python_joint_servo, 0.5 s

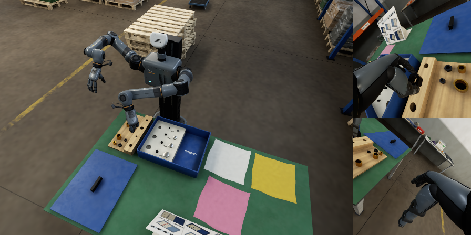R joints 80 129 -63 123 -71 63 -162, 429 -331 1059, 0 0 -100, 100 0 0, 96, tips 17 -13 122, 29 106 123, 6 107 125, -18 107 121. L joints 106 41 -92 97 80 -97 124, 614 47 966, -1 0 -100, -65 -76 1, 18, tips 16 -22 124, 25 -68 125, 6 -44 64, -13 -42 57. Torso joints 535. Base. Camera 1229 587 1985, -61 -23 -76, -38 92 3
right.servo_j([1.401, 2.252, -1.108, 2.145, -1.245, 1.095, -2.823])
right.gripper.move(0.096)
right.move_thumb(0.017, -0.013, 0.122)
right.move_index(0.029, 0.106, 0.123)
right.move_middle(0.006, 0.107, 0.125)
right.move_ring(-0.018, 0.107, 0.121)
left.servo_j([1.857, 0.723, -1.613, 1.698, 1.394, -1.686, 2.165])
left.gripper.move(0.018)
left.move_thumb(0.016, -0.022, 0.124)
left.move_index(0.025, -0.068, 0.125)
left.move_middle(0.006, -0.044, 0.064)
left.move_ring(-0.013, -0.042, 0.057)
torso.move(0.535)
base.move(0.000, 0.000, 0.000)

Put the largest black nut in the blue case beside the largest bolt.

right.servo_j([1.402, 2.252, -1.106, 2.144, -1.244, 1.097, -2.823])
left.servo_j([1.817, 0.897, -1.649, 1.723, 1.352, -1.662, 2.108])
left.gripper.move(0.003)
left.move_thumb(0.019, -0.037, 0.120)
left.move_index(0.024, -0.052, 0.120)
left.move_ring(-0.013, -0.041, 0.057)
